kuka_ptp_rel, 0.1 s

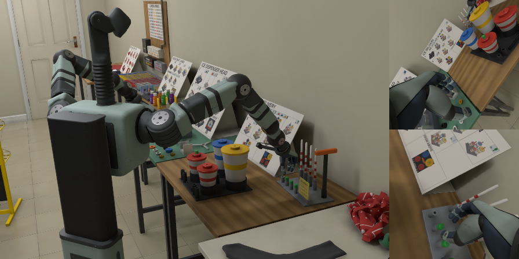R joints 122 36 -15 83 -7 3 -18, 546 -504 78, 1 0 -100, 94 -34 1, 28, tips 13 19 104, 20 60 105, 5 60 105, -8 34 55. L joints 139 31 28 105 12 -16 -62, 534 140 228, 2 1 -100, -64 77 -1, 54, tips 13 -6 104, 18 -72 106, 3 -73 105, -10 -73 102. Torso joints 752. Base. Camera -1095 -905 813, 85 42 -31, 43 -90 -5

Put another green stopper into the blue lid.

R: PTP_REL {A1 -0.14, A2 -0.03, A3 0.14, A4 -0.21, A5 0.22, A6 -0.19, A7 0.31}
